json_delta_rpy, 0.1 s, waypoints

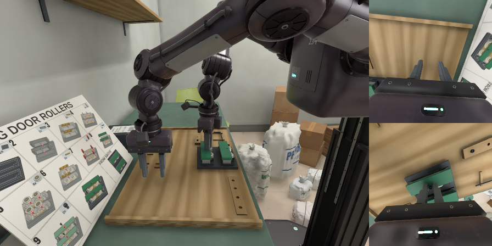R 425 0 887, 0 -1 -100, -29 -96 1, 14. L 585 185 904, 0 0 -100, 100 0 0, 40. Base. Camera 459 624 1221, 7 -93 -36, -100 -7 -4

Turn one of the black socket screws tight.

{"right": {"position": {"x": -0.1, "y": -0.5, "z": 0.0}, "rotation": {"roll": 0.3, "pitch": -0.3, "yaw": 28.5}}, "left": {"position": {"x": 0.0, "y": 0.6, "z": -0.3}, "rotation": {"roll": 0.0, "pitch": 0.0, "yaw": -0.4}}, "base": {"forward": -0.3, "left": 0.0, "turn_left": 0.0}}
